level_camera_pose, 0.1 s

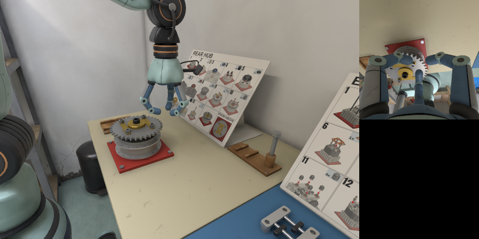R -35 208 487, -1 100 1, -18 0 -98, 30, tips 0 -23 133, 20 11 132, -20 11 133. Base. Camera 345, 0 42 91, 100 -1 0
R491552372499600501482500402030t500500500i500500500m500500500 B500500500

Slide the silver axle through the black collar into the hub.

R505551369499600500507500400030
